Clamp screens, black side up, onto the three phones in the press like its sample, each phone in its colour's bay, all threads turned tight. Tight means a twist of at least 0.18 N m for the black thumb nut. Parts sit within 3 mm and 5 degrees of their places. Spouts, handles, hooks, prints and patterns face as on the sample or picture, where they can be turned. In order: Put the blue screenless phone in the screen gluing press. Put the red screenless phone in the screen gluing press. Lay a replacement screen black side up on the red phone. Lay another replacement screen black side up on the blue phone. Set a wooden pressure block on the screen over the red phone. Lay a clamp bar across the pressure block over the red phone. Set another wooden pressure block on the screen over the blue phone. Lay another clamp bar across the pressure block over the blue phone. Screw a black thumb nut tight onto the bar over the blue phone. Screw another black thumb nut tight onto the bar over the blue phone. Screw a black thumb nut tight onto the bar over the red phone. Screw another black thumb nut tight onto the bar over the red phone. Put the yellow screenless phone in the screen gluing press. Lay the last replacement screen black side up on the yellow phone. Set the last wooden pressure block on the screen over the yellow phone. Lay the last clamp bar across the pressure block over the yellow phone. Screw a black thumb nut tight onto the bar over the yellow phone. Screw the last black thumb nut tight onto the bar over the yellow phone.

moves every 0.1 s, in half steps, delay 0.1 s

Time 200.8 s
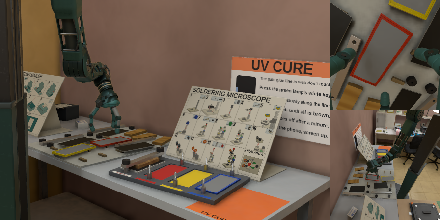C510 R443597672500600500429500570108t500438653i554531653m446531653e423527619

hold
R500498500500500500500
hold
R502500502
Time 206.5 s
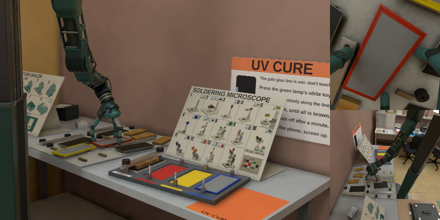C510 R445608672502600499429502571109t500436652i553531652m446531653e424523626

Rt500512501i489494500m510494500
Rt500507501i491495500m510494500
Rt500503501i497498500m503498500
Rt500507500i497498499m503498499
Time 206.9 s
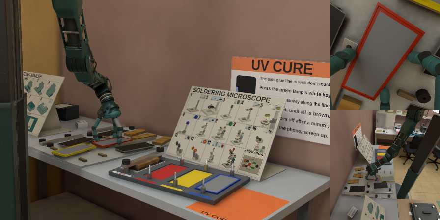C510 R445608672503600498429503571092t500438652i542525652m456525653e424523626

Rm501499499
Rt500513500i495496499m505496499
Ri495496500m504496500
Ri493496500m507496500
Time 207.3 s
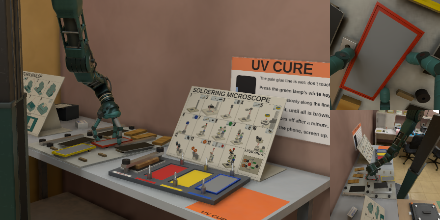C510 R445608672502600498429503571089t500437652i540523652m458524652e424523626

hold
hold
R498500500
R500488500
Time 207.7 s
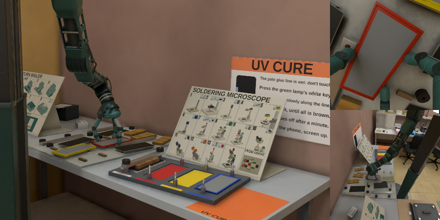C510 R445608672502600499429503571086t500437652i539522652m460523652e424523626

R504468496
R511452487502498504500t500509500i493496499m507496499
R524444465500496502500t500510499i492496498m509495498
R538446445500496502500t500501500i504502500m497501500
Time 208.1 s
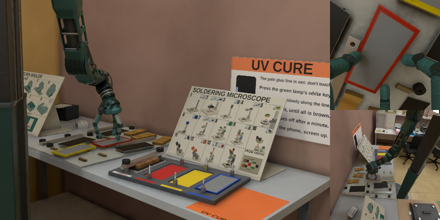C510 R446601671500600500428500570067t500451652i532519652m466519652e424527618

R529466455t500503500i507504501
Rt500502501
Rm497502501
hold
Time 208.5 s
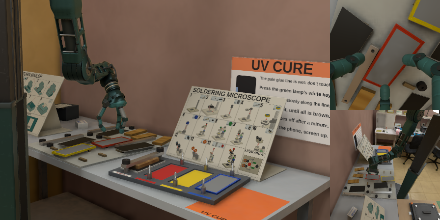C510 R451595664499600500427499569070t500456652i537521652m463521652e425529612

R498500504t500496500i504502500m496502500
R495494507t500490500i509505500m491505500
R488494515t500485500i513508500m487508500
R479502530t500483500i516509500m484509500
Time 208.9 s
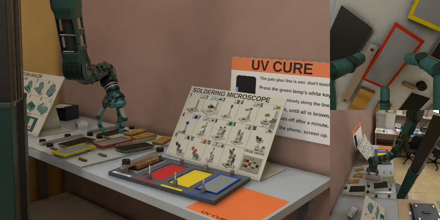C510 R450595665499600500427500569077t500453653i540523652m460523652e425529612

R474510537500502500500t500487500
R479516530
R488518515
R496510504500500500500
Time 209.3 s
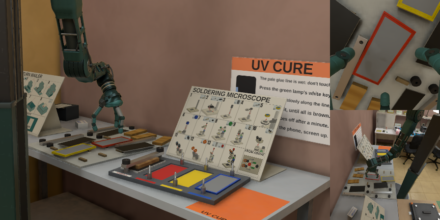C510 R446596671500600500428500569111t500436653i555532652m445532653e424527619

hold
hold
hold
R500508500
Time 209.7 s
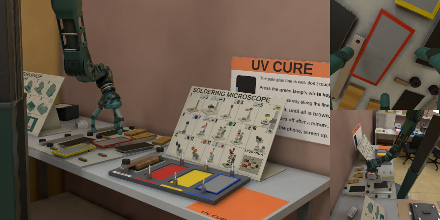C510 R445597671500600500428500569113t500435653i556532652m444532652e424526620

R500516500
R502528500
R502534500
R500540500
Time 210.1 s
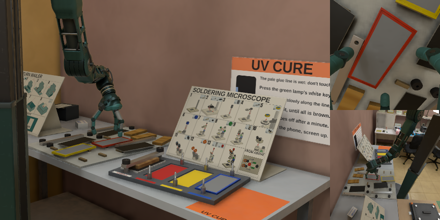C510 R445601671500600500428500569113t500435653i556532652m444532652e424526620

R500538500
R500532500
R500520500
R500516500t500506500i497498500m502499500
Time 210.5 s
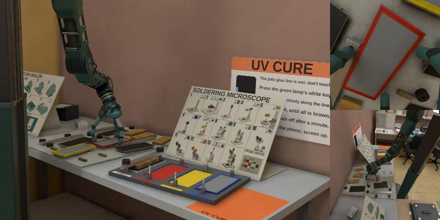C510 R446608671500600499428500570113t500435652i556532652m444532652e425525624

Rt500512500i492496500m507496500
Rt500504500i489494500m510494500
Rt500502501i489494500m510494500
Rt500501501i489494500m510494500
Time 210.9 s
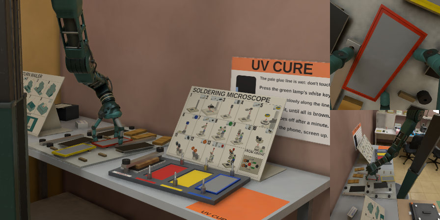C510 R446608671502600498428503570104t500436651i550529652m449529652e424524625

Ri500500501m510494500
Rt500504501i499499500m501499500
Rt500510501i494497499m505497499
Rt500518501i484491497m513492498
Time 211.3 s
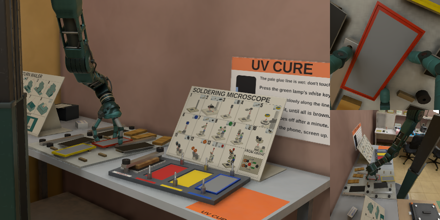C510 R445608672502600498428503570096t500434652i544526653m455526653e424524626

Rt500522500i480489496m519489497
hold
Rt500520500i485491497m515491497
Rt500515500i494497499m506497499
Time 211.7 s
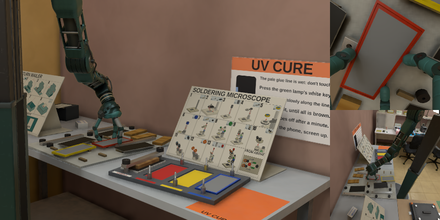C510 R445608672502600499428502569081t500438652i535520651m463521652e424524626

R503514492502500504500t500512500i497498500m502499500
Rt500511500i495497500m506497500
Rt500512500i493496499m507496499
Rt500513500i491495499m508495499
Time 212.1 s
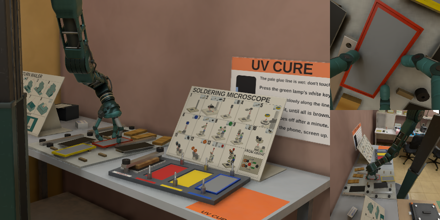C510 R445608672502600500428502569073t500445652i533519651m465520652e424524625

R503514492t500514500i490494498m510495498
R503504492
R503492492t500516499i488493497m512493497
R507470487t500517499i487493497m512493497
R514446480t500519498i487492496m512493496
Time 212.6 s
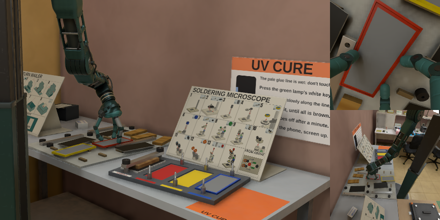C510 R446605671500600500428500569070t500444652i531518651m467519652e424526622

R528438459500498500500
R543442433500496500500
R554454405500494500500
R560464389500494500500
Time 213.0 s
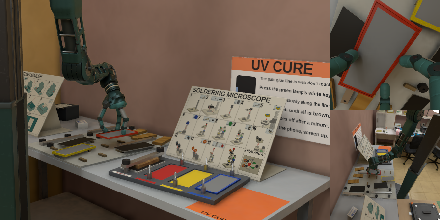C510 R452594661500600500427500568069t500443652i531518652m469518651e425529612

R559476379500494500500
R557484375
R557492375500496498500
R561498379500494498500
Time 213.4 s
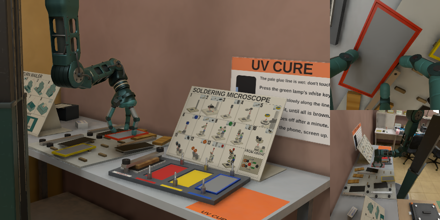C510 R466590633499600501424499565069t500443652i531518652m469518651e419533587

R572502385500494498500
R583504392498494498500
R592504399498494498500
R594506401
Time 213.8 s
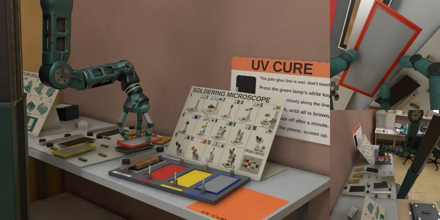C510 R482590610498600501421498561069t500443652i531518652m469518651e414533584

R588508408500496496500
R577508415500496496500
R563508429500496498500
R548508442498496498500
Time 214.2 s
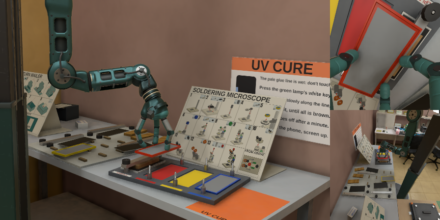C510 R497592592499600501420499559069t500443652i531518652m469518651e419533587

R534508460
R521508472
R511504487500500498500
hold
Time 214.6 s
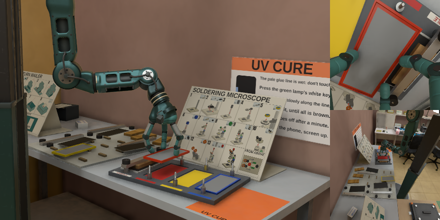C510 R502594585499600500419499558069t500443652i531518652m469518651e422533588

hold
R496504502500498498500
R493512507
R491526507500498498500
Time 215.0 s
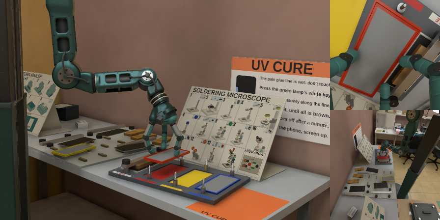C510 R501595586500600500418500558069t500443652i531518652m469518651e421533588

R494538505500498498500
R496546502
R500546500
R502536500
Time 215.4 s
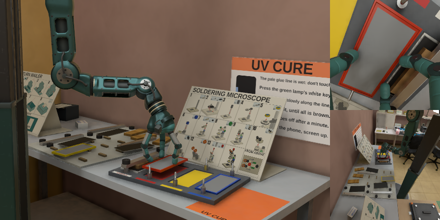C510 R500603586501600500418501557069t500443652i531518652m469518651e421533587

R500524500m510494497
R500510500t500514500i496498499m503499500
Rt500502501i512507502m488507502
Rt500495500i523513501m478513501
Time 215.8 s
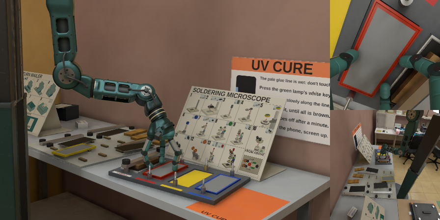C510 R501607586501600500418501557069t500443652i531518652m469518651e422533588

R498500500t500493499i525514500m476514500
Ri518510499
Rt500496500m493504500
R496502500500500502500i509505499
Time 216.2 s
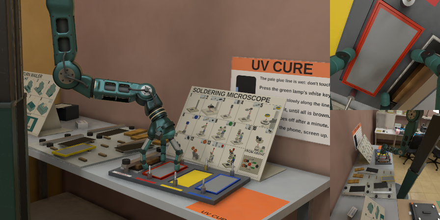C510 R501607586502600500418501557106t500437652i550529653m445532652e422533588

R494502501i509505499
Rt500501500i510505499
R494504499i504502500
R501506492
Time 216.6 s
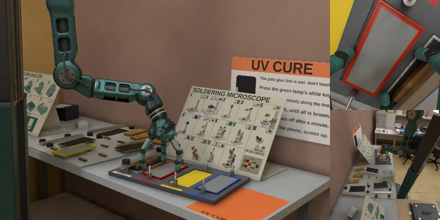C510 R502607586501600500418501557110t500436652i554531652m445532653e423533588

R508510483500500502500
R510510483
R507508489i499500500
R505500493500500500500i498499500
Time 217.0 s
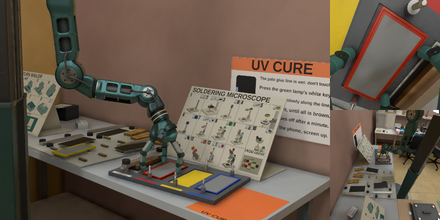C510 R503608584500600500417500556113t500437652i558534652m444532653e425533588

R501500494i497498500
R502500496
hold
hold
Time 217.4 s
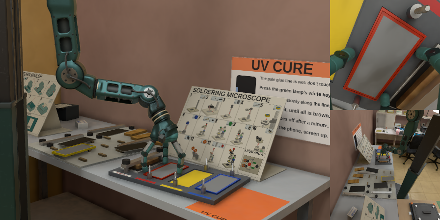C510 R503608583500600500417500557111t500437652i555532652m444532653e425533588

hold
R498498502
R496496504
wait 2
R500498500
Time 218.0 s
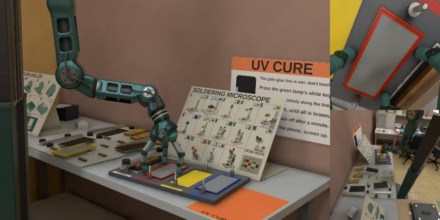C510 R503608583500600500417500556111t500437652i555532652m445532653e425533588

hold
R500498500
R500488500
R500476500500498500500
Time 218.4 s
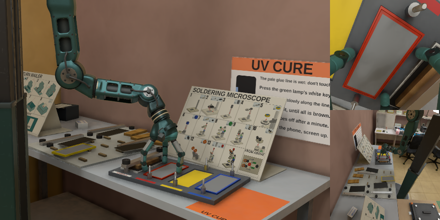C510 R503607583500600500418500557111t500437652i555532652m445532653e425533588

R498464504500492500500
R495458511500486500500t500501500i497498500m502499500
R487454528500476500500
R477456545500468500500t500506500i491495500m508495500
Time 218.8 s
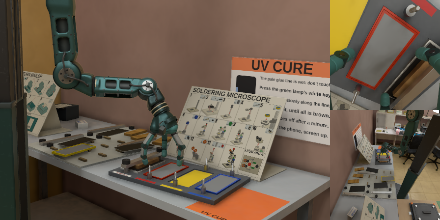C510 R503601584500600500415500552110t500437652i555532652m445532653e422533588

R465462562500464500500t500500501i499499500m500500499
R454470574500460500500t500505500i493496500m507496500
R446478576500458502500t500499500i503502500m498501500
R444484575500456502500
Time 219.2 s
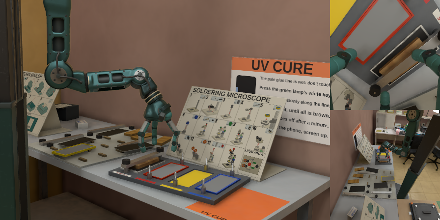C510 R496593596501600500404501529101t500440653i550529652m449530652e414533586

R440490573502458502500
R437494569502458500500
R433498568502458500500
R431500566502458502500
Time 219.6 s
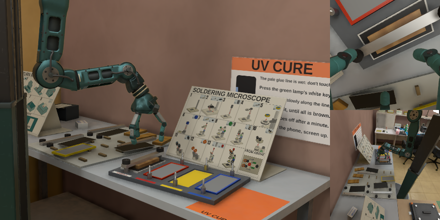C510 R482590613501600499400501495104t500440653i552530652m448530653e406531579

R429500564502458502500
R429502564502458502500
R428502562500458502500
R429502564500458502500
